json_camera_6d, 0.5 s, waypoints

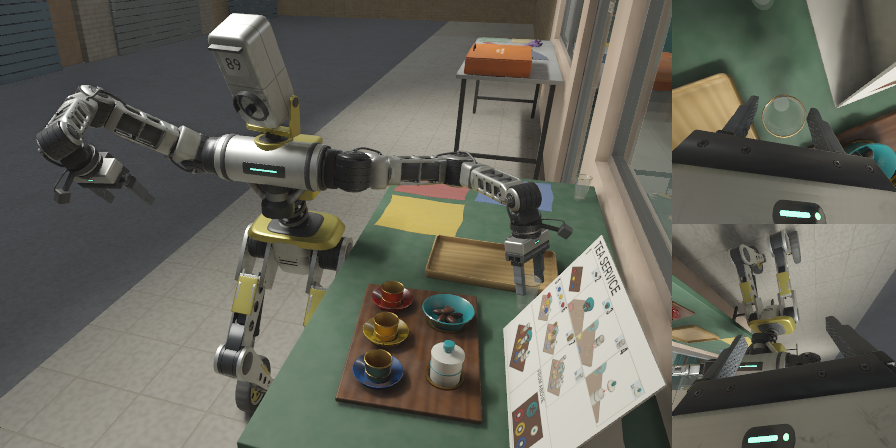R -470 -59 1193, 33 50 80, -91 -5 41, 110. L 452 139 1229, 17 95 26, -75 29 -59, 69. Base. Camera 755, 0 -89 -45
{"right": {"position": [-0.470, -0.059, 1.193], "rotation": [-0.243, 0.866, -0.437, -0.912, -0.050, 0.408], "gripper": 0.110}, "left": {"position": [0.452, 0.139, 1.229], "rotation": [0.640, 0.099, -0.762, -0.750, 0.294, -0.592], "gripper": 0.069}, "base": [0.000, 0.000, 0.000]}

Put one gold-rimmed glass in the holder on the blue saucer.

{"right": {"position": [-0.470, -0.059, 1.193], "rotation": [-0.243, 0.866, -0.437, -0.912, -0.050, 0.408], "gripper": 0.110}, "left": {"position": [0.452, 0.139, 1.229], "rotation": [0.640, 0.099, -0.762, -0.750, 0.295, -0.592], "gripper": 0.061}, "base": [0.000, 0.000, 0.000]}
